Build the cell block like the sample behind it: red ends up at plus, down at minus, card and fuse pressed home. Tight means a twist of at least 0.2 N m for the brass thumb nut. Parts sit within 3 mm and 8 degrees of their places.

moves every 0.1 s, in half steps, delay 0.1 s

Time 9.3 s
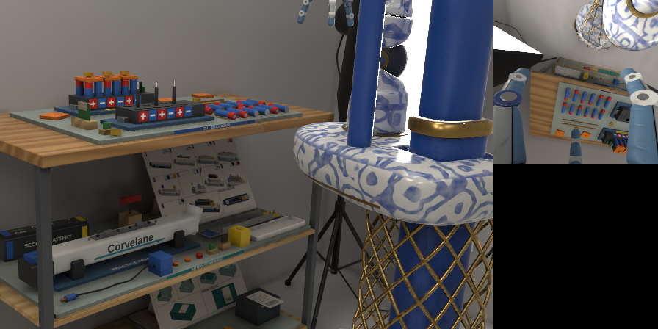C514 R554509701499600500414499450142t500418647i571541647m429541647e583444625

hold
R500500500500518500500t500506500i495497500m505497500
R500500500500548500500t500512500i490494500m510494500
R500500500500564500500t500511500i490494500m510494500
R500500500500564500500t500509499i491495499m509495499
R500500500500544500500t500506500i491495500m509495500
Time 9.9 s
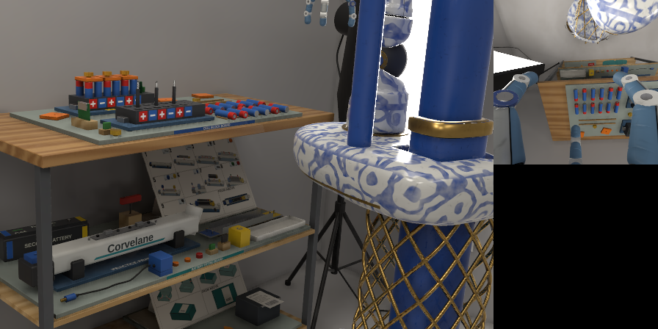C514 R554509701499600500402499482123t500430647i560535647m440535647e583444625

R500500500500520500500t500505500i490495500m510495500
Rt500506500i490494500m510494500
Rt500507500i490494500m510494500
Rt500508500i490494500m510494500
Rt500508500i490494500m510494500
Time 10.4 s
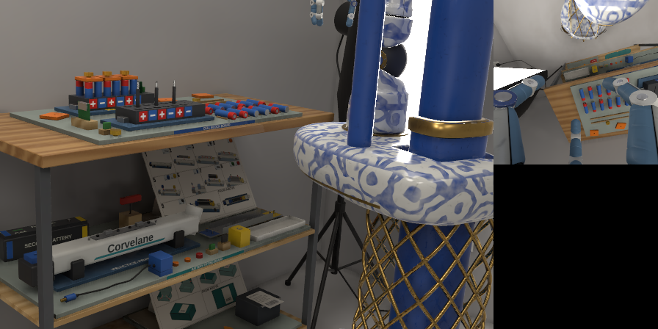C514 R554509701499600500400499496097t500439647i547527647m453527647e583444625

Rt500508500i490494500m510494500 B501501502
Rt500508500i490494500m510494500 B507507513
Rt500508500i489494500m511494500 B517517530
Rt500511500i489494500m511494500 B526527547
Rt500512500i489494500m511494500 B532534558
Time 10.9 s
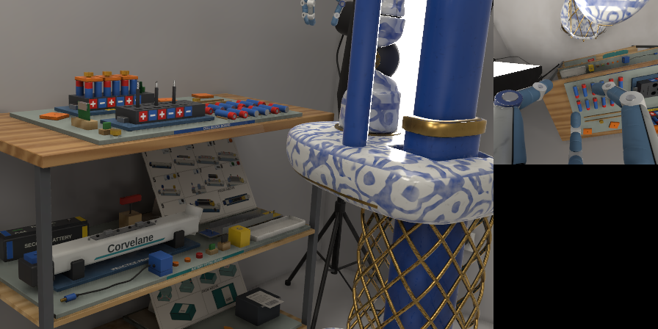C514 R542509701499600500400499490061t500453647i530517647m470517647e578444626

Rt500512500i495497500m505497500 B534537563
Rt500512500i495497500m505497500 B533536560
Rt500513500 B528530551
Rt500502500i496497499m504498499 B520521537
Rt500501500i499499500m501499500 B509510518
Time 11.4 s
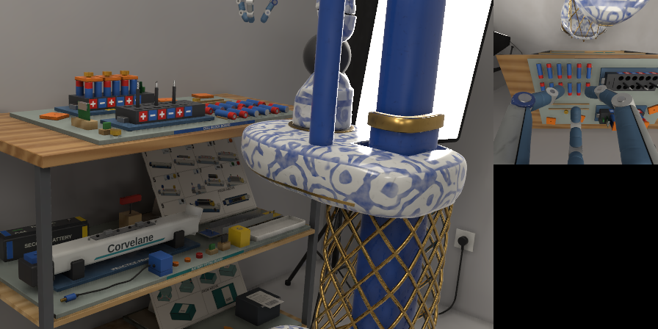C514 R502509695500600500404500471036t500471647i521512647m479512647e549444628

Rt500502500i499500500m501499500
R504498501t500506498i495498498m505497498
Rt500502500i500500499m500500499
Rt500502500i501500500m499501500
hold
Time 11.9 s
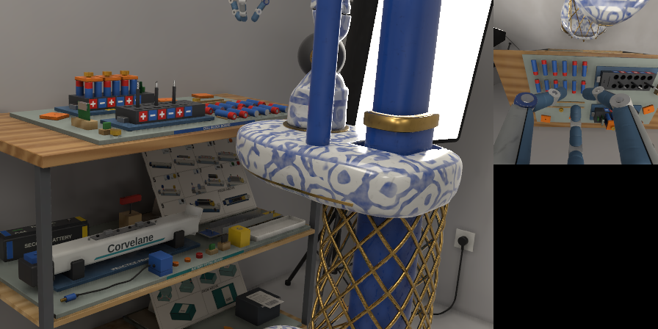C514 R496509693499600500405499468028t500476646i518511646m482510646e546444628

hold
hold
R501522497500514500500
R503548495500528500500
R504574492500544500500
R505592490500556500500
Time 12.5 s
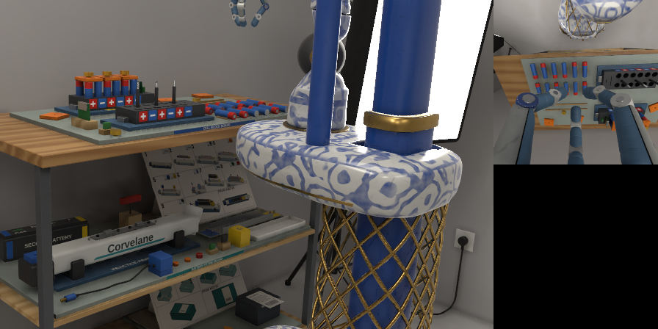C514 R497514692500600500403499478030t500477646i519511646m480512646e546444627

R506600487500560500500
R506600487500560500500
R506600487500560500500
R505598488502560499500
R505594490502558499500
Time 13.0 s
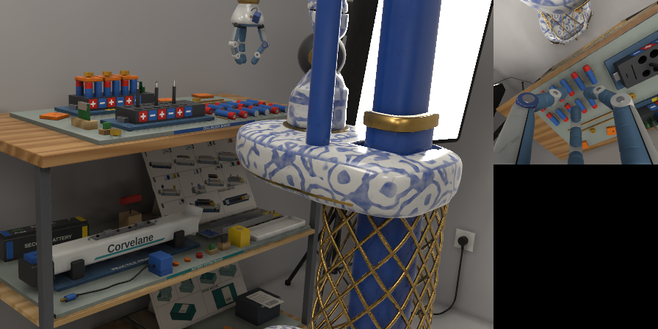C514 R498541689500600499405500531030t500477646i520511646m480512646e540444629

R505588490500554500500
R506566492501542502500
R504542494501526502500
R501520497501512502500
R500506500500504500500
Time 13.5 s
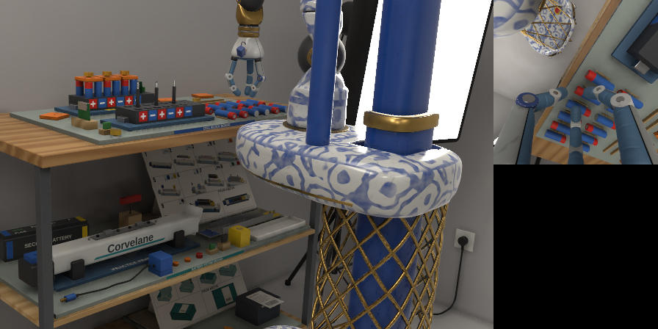C514 R499561687500600500427500568030t500477646i520511646m480512646e529445632

hold
hold
hold
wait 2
R489516491
R476532485
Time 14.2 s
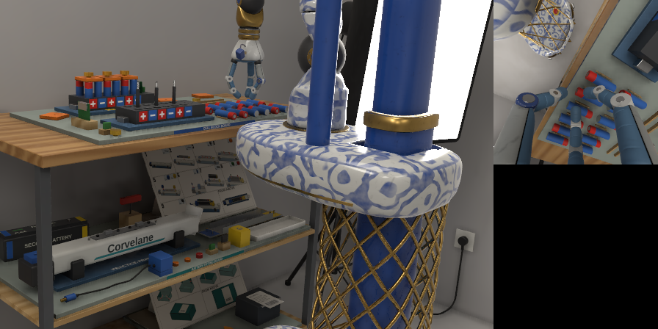C514 R499561687500600500428500569030t500477646i520511646m480512646e528445633

R469542481
R472546480500498500500
R482542485
R492534494
R497524499
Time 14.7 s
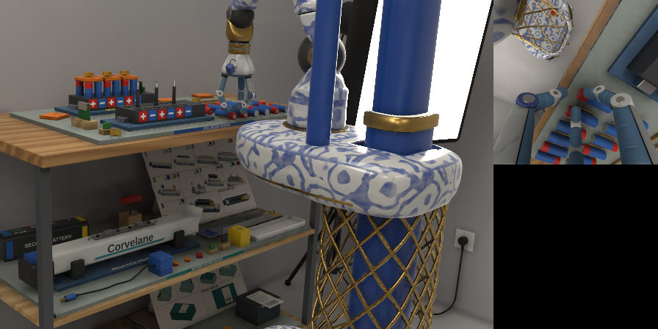C514 R493572683501600500427501569030t500477646i520511646m480512646e518448635

R500514500t500502500i498499500m502499500
R500506500t500505500i496498500m504498500e491502499
R498502501e492502496
Rt500505500i496498500m504498500
R499500503t500501499i498499499m502499499
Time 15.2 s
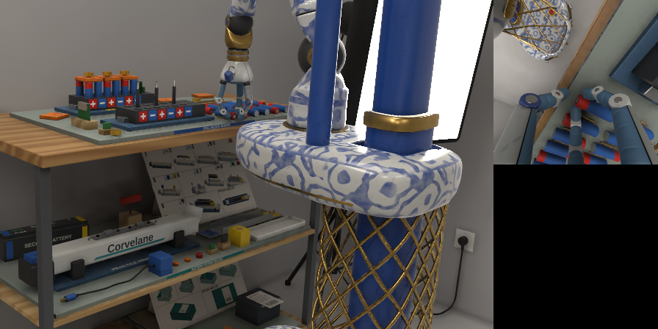C514 R493576683500600500427500569024t500481646i517510647m483510647e514450636

Rt500501499i496498498m504498498
hold
hold
hold
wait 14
R497480503503500503500
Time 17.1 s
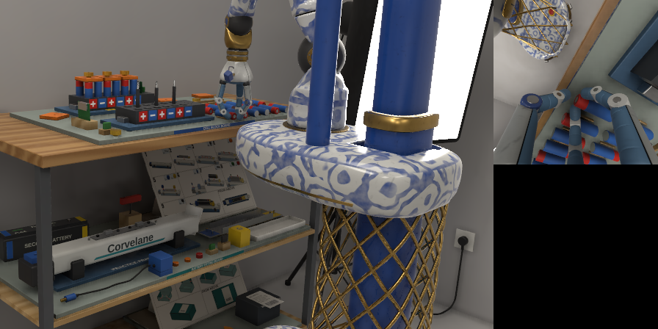C514 R492576683500600500427500569021t500483646i517508646m483509646e514450636

R494460506506500506500
R490450509509500510500
R487448511513500513500
R487440513513500515500
R489430510516500516500
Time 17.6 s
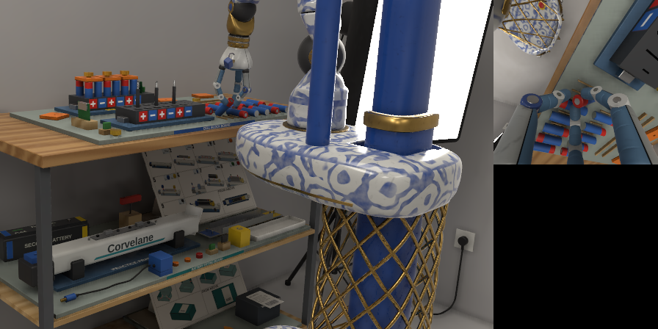C514 R490565685492599508428489568021t500483646i517508646m483509646e524446632

R487416506513498513500
R483408499508492506500t500501500m503499499
R458416482505474496500
R431430464503454491500t500500501i501501502m499501502
R412448451502440487500i501501501m499500501
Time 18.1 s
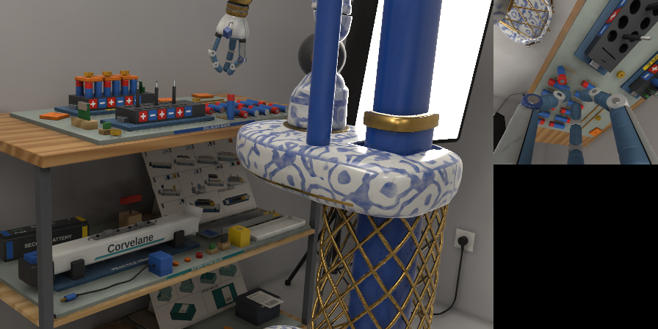C514 R484544685485598515423479560016t500483646i513507645m487508645e546444627

R407460448501436485500t500502499i498499499m502499499
R406468444501434485500t500501500i499500500m501500500
R406468444499434485500t500502499i497498499m503498499
R407466446498434488500
R407466448496434489500t500500501i501500501m499500501
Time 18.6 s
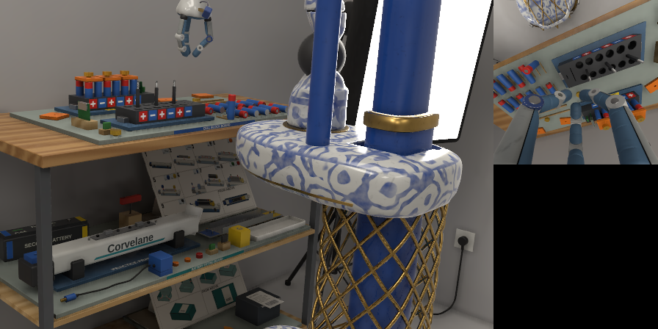C514 R458532669492599509400492501013t500485646i512507645m488507645e533444626

R407468448497434490500t500501500i499500500m501500500
R407470448497436490500i498499499m502499499
R407476446495436491500t500500501i501501501m499501501
R410490449496438493500t500499501e417532491
R430532460496450495500e430530491
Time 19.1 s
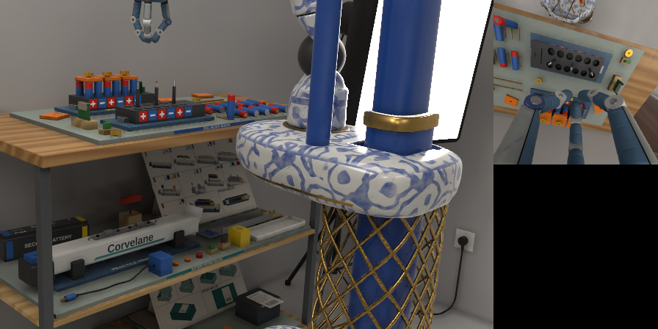C514 R433524655498600502417500444012t500485646i512507646m488507646e512449625

R453568473495466497500e446526496
R477570488496482499500
R493554498
R500528500501500502500
hold
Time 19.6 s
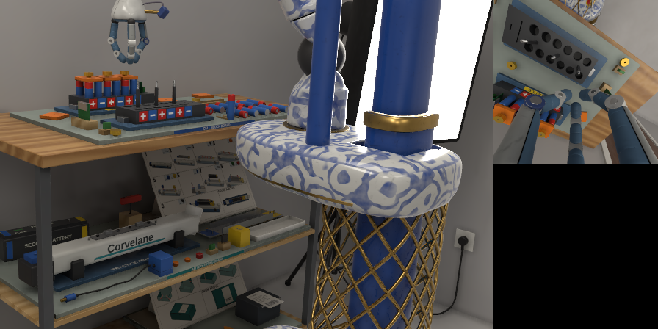C514 R425538649501600500432500427014t500485647i513508647m487508647e499455624

hold
hold
hold
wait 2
R500490500t500495500i505503500m495503500
R500482500t500489500i510505500m490505500
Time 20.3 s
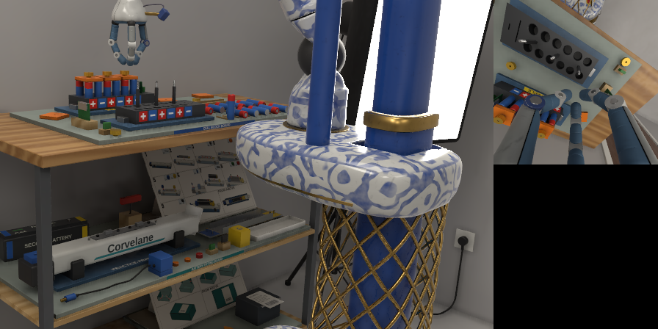C514 R425539649500600500431500427015t500484647i513508647m487508647e499455624

hold
R503496501
hold
hold
hold
hold
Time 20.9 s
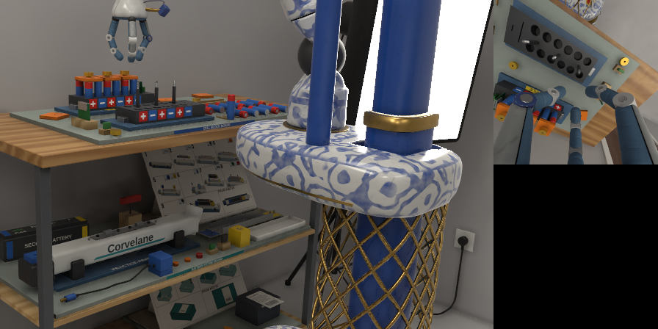C514 R425536650500600500431500427036t500474647i523513647m477513647e500455624

hold
R522504516t500501500i499500500m501500500
R547512533
R574516552
R588520562
R595522566
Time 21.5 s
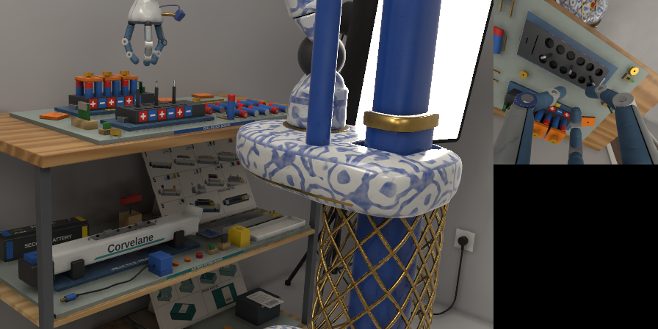C514 R436539658500600500431500427035t500475647i522513647m478513647e506452626

R596522568
R596522568
R596522568
R596522568
R593522566
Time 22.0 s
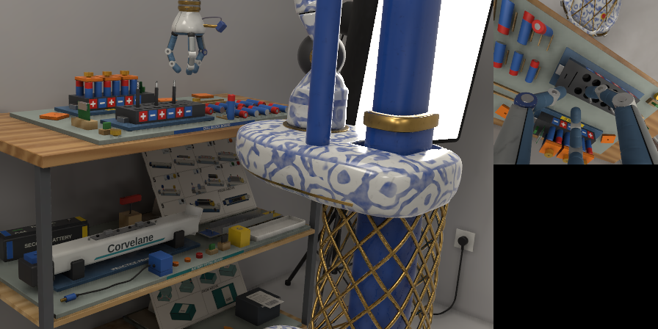C514 R459545674499600500431500427035t500475647i522513647m478513647e519447630

R593522564
R587520560
R566516548
R543510530
R521506514
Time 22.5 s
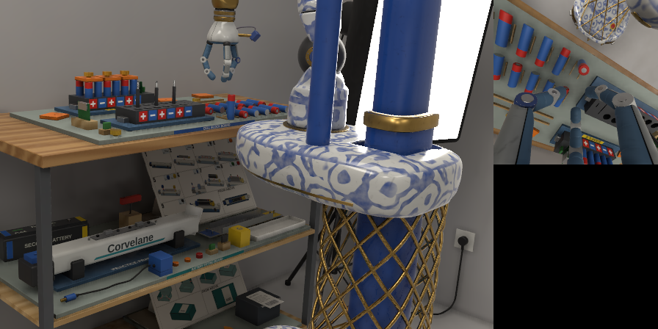C514 R483551691499600500431500427035t500475647i522513647m478513647e524446634

R508502506
hold
hold
hold
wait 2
R511510488
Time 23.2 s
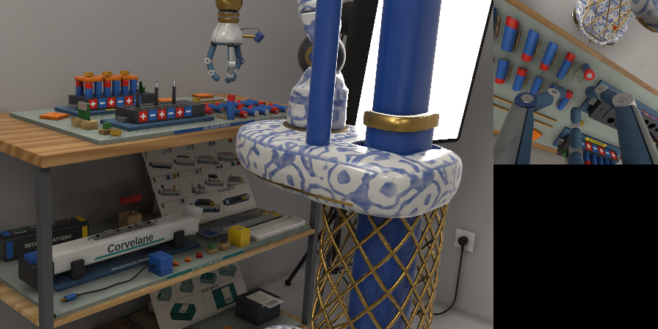C514 R485551693500600501431500427035t500475647i522513647m478513647e524446635

R522524478
R529532474
R527534474
R517532482
R508528493
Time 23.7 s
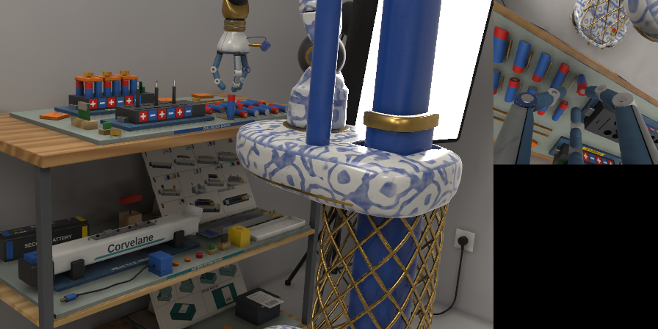C514 R490557688500600501431500428035t500475647i522513647m478513647e527446633

R502522499
R500514500t500503500i498499500m502499500
R499506498t500505500i496498500m504498500e489502497
R499502498498500501500t500505500i496497500m504497500
Rt500505500i496497500m504497500
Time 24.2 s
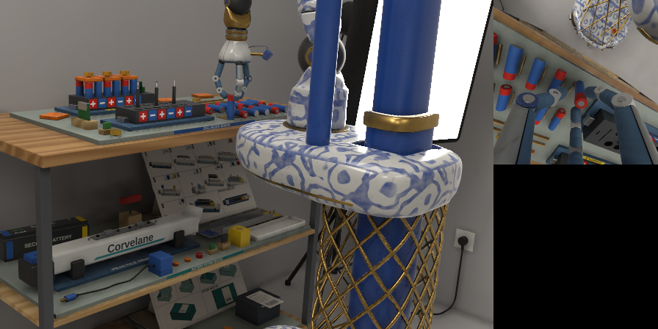C514 R491562687500600501431500428031t500477647i520512647m480512647e524446634

R500500500t500505500i496497500m504497500
Rt500504500i495498500m505498500
Rt500502499i496498498m504498498
hold
R500500500t500500499
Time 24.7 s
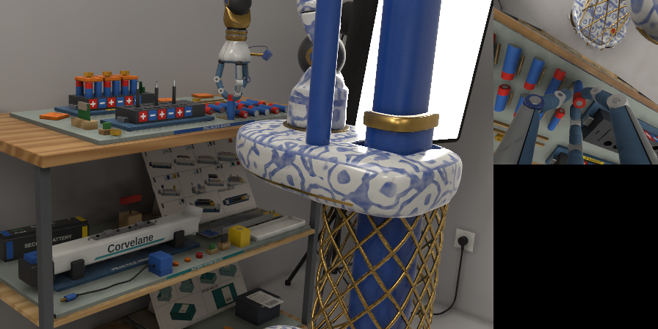C514 R491563686500600500431500428020t500484646i517509647m483509647e524446634

hold
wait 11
R499492498
R497484499
R497480499
R497482499
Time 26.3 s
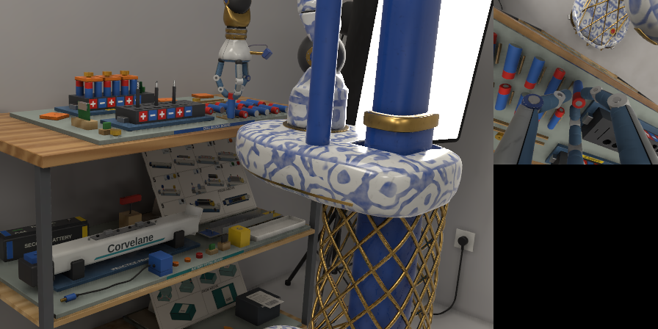C514 R491561686500600500431500427019t500484645i517508646m483508646e525446634

R499488498
hold
hold
hold
hold
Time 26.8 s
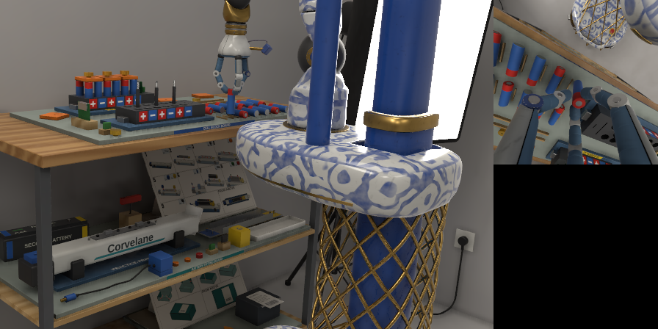C514 R490559686500600500431500428019t500484645i517508646m483508646e526446633

hold
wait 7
R501472502
R498444501
R475426487
R445422472
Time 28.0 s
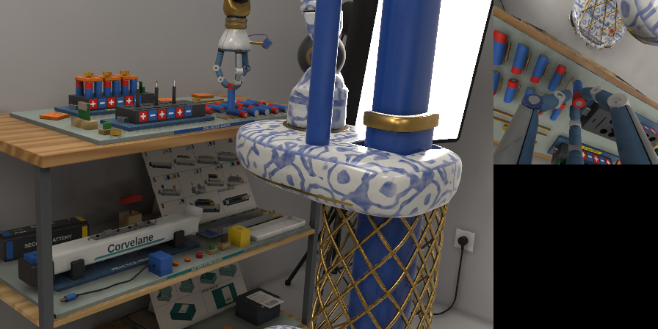C514 R490555686500600500431500428019t500484645i517508646m483508646e530445631

R421434456
R407450448
R400460446
R398462445500500500500
R400464444
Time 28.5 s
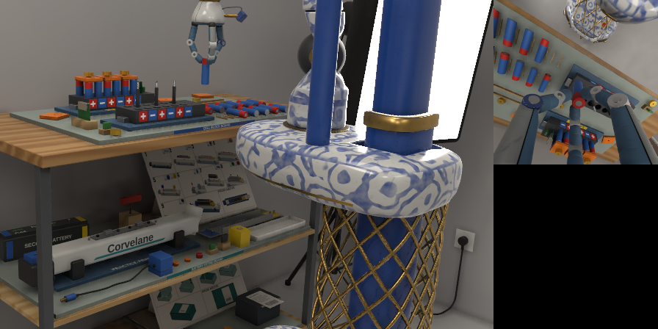C514 R472538676500600500431500427019t500484645i517508646m483508646e530445628

R400464444
R400462446
R400462446
R400470446
R403486448e428528486
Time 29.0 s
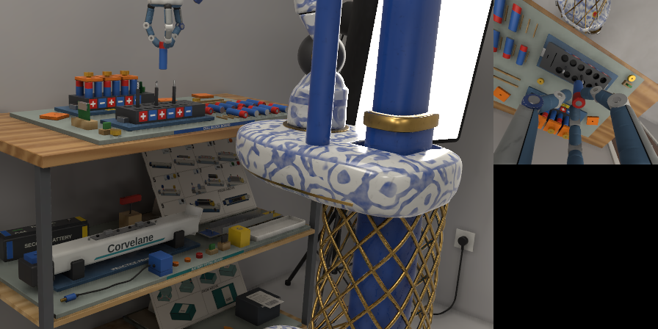C514 R443527659501600500431501427019t500484645i517508646m483508646e515448627

R421526456
R446564469
R474570485
R492554496
R501528502
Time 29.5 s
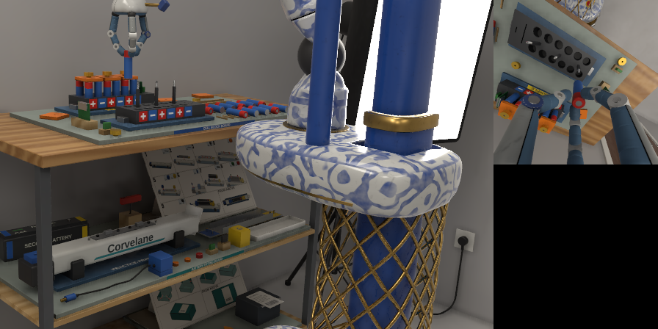C514 R425533649501600500431501427019t500484645i517508646m483508646e500455625

hold
hold
hold
hold
hold
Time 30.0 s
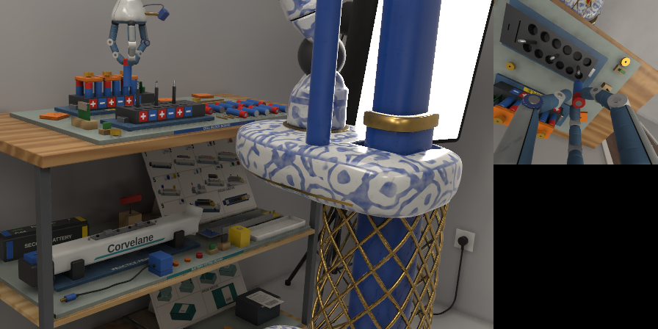C514 R425539649500600500431500427019t500484645i517508646m483508646e499455625

hold
hold
hold
hold
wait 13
R501514496
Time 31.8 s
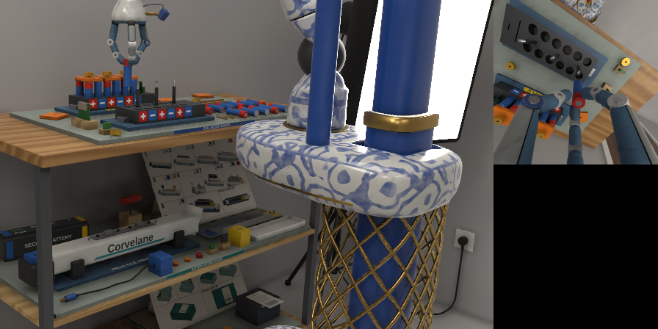C514 R425539650500600500431500427019t500484645i517508646m483508646e499455625

R501532491
R502548493
R501552497
R502542499
R500530500
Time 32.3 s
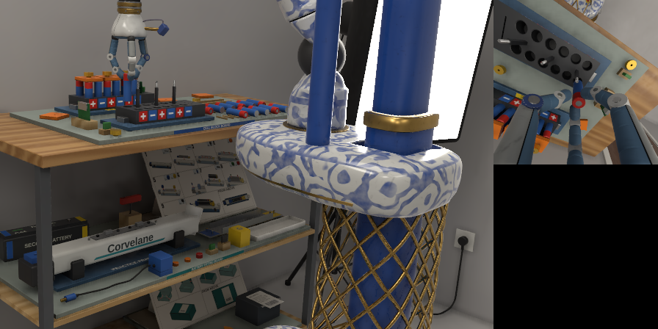C514 R425549648500600500431500428019t500484645i517508646m483508646e497456625

R500526500
R501528502
R500530500
R502530499
R500518500
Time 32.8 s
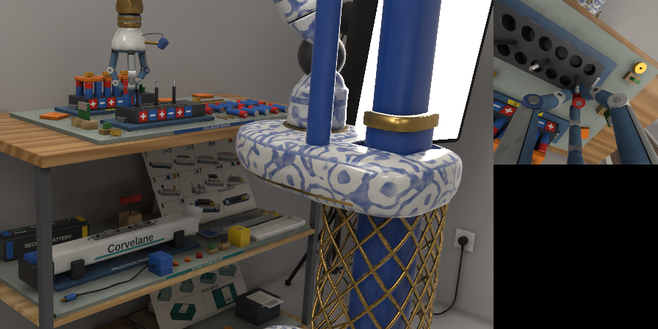C514 R425557648500600500431500428019t500484645i517508646m483508646e495458625

hold
hold
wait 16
Rt500499500i498501499m502500499
Rt500497501i500502500m500502500
Rt500495501i501503500m499503500
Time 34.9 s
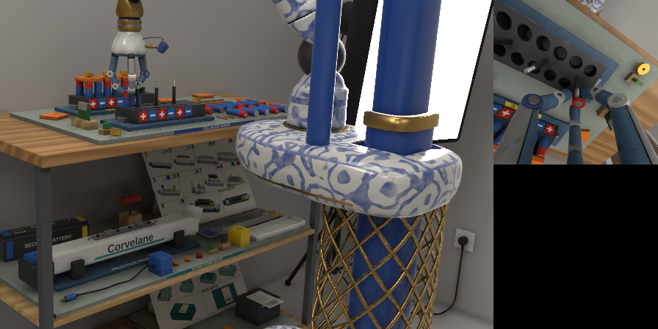C514 R425558648500600500431500428019t500484645i517508646m483508646e494459625

R500496500i501502501m498503501
R502472499i501502501
R503440501t500497500i502502500m498501500
R513412508501508502500i502501500
R531402517500520500500
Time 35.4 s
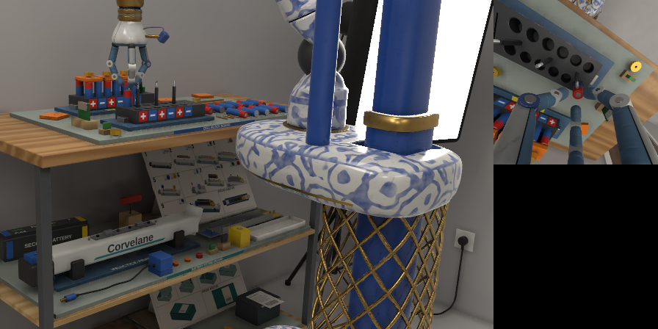C514 R425550649500600500431500428028t500478646i519511647m481511647e496457625

R563436532500538500500
R589484549500554500500
R605518558499564498500
R607532558499566498500
R607538556499566498500
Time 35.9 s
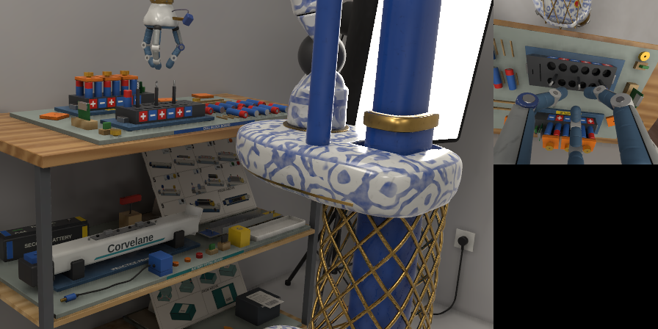C514 R446542660499600500407499464030t500477646i520511647m480511646e513449626

R605538556499566498500
R605538558501566497500
R605538556501564497500
R605538556500564500500
R605538556500564500500
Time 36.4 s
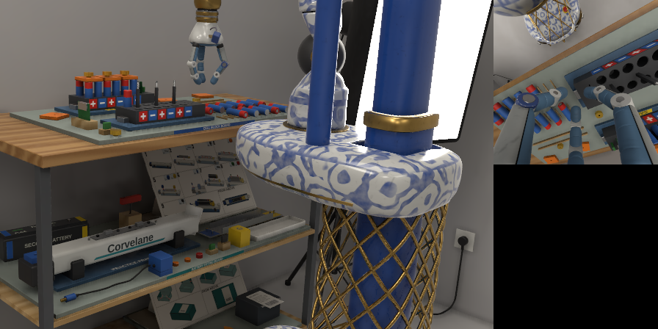C514 R474552675500600500403500524030t500477646i520511647m480511646e524446629

R601536553501562497500e505500509
R596536549501560497500
R569538536501542497500
R537538522499524498500
R513524508
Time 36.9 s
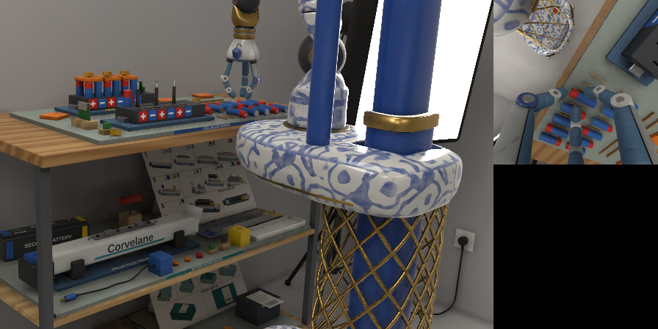C514 R496561687499600500425500566030t500477646i520511647m480511646e525446632

R503508503502502499500
hold
hold
R499500498
hold
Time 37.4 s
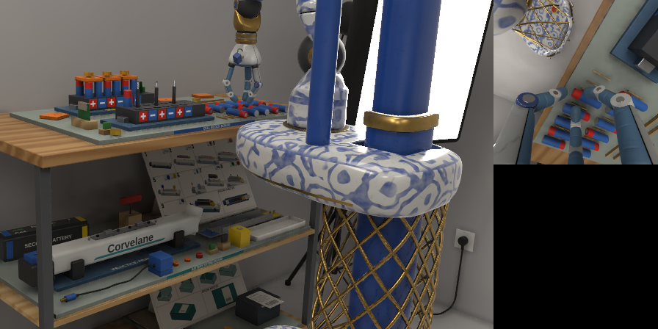C514 R498564688500600500428500569030t500477646i520511647m480511646e523446634

hold
hold
R509520508
R517540513
R515546514
R509540508500498500500
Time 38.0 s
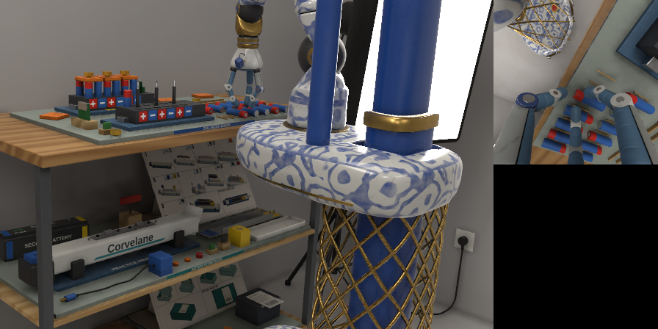C514 R499567689500600500428500569030t500477646i520511647m480511646e519448636

R505530503
R502518499t500502500i497499500m502499500
R500508500t500505500i496497500m504498500
R498502501i495497500
Rt500505500i495497500m504498500
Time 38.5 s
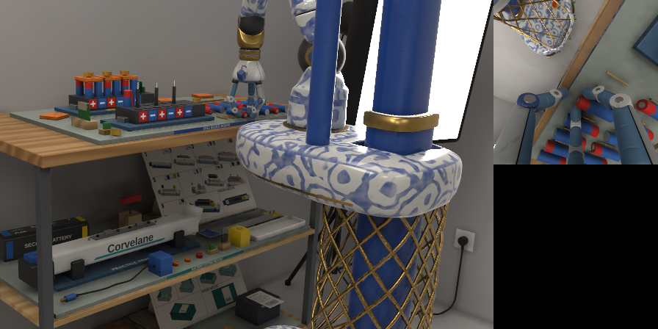C514 R501576691500600500427500568026t500479646i518510647m482511646e514450640

R498500501t500501500i497499499m502499499
Rt500501499i496498497m504498498
Ri496498497
Rt500501499
hold
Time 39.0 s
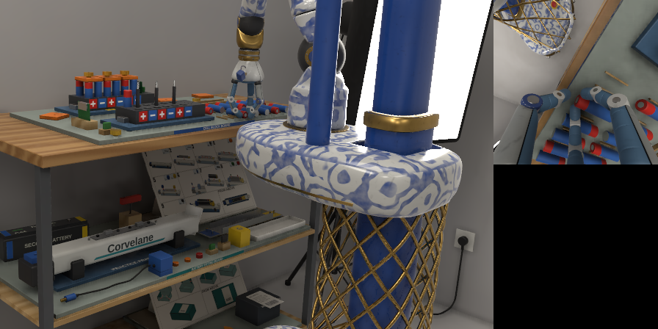C514 R500576691500600500427500568020t500483646i516508646m483509646e514450641

hold
hold
hold
hold
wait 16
R497480503501500504500
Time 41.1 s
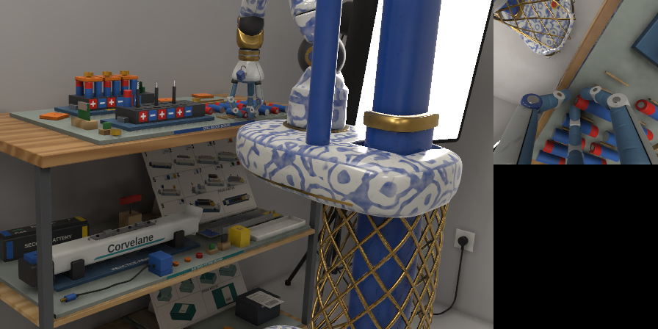C514 R500576691500600500427500568020t500483645i516507646m483508646e514450641

R494460508504500505500
R491448511509500510500
R487446513513500513500i496500499
R487440513515500514500
R484434509516498516500
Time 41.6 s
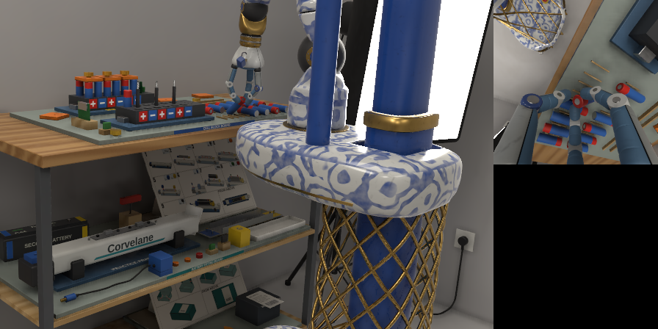C514 R498564693492599507427489568020t500484645i516507646m483508646e524446635

R467434488513480508500
R446440463508462499500
R428448446506446492500
R421454438505438488500i497499499m504499499
R417456432502436487500t500501500
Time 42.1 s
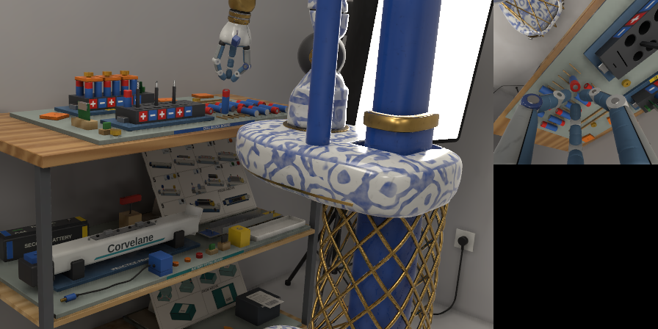C514 R487550687486598513413482547016t500483645i513508645m486508645e540444628

R416456431500434487500t500499501i501501501m499501501
R416456431500434487500i501500501m499500501
R417456432498434488500t500501500i498499500m502499500
R417456432497434490500t500499501i501501501m499501501
R417456432497434490500t500502499i497499499m503499499
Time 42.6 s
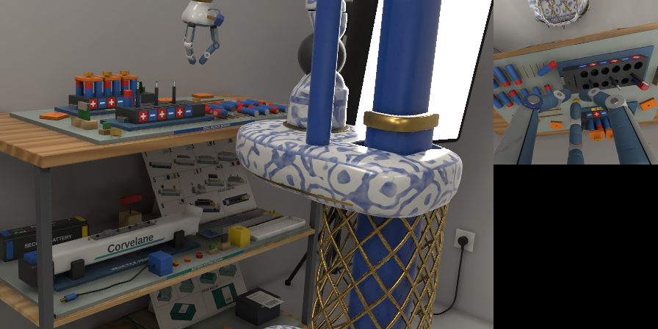C514 R463536667493599507402494482014t500483646i512507646m487507646e535444626

R416456431497434490500t500501501i501501501m499500501
R417458432498434492500t500502499i498498499m502498499
R417464432496434493500t500502499i497498499m503498499e436516485
R422478435496436493500t500500501i501501501m499501501e431520482
R435522448496448495500t500499501
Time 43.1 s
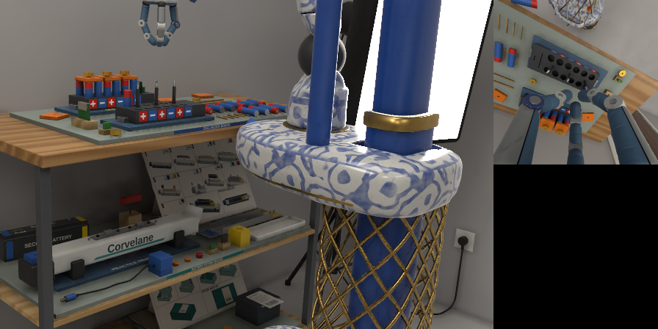C514 R441526648498600502430500428010t500486645i510506645m489506645e520446624

R455562464495464497500
R477570482496482499500
R494554496i501500500
R500528500501500502500
hold
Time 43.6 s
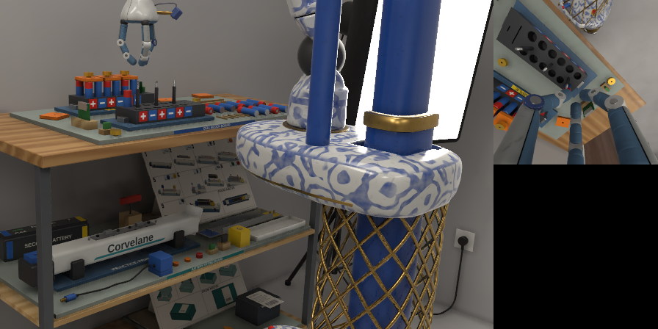C514 R433538641501600500448500414015t500484647i513508647m487508647e508451622

hold
R503500501
hold
hold
hold
R500490500t500495500i505503500m495503500
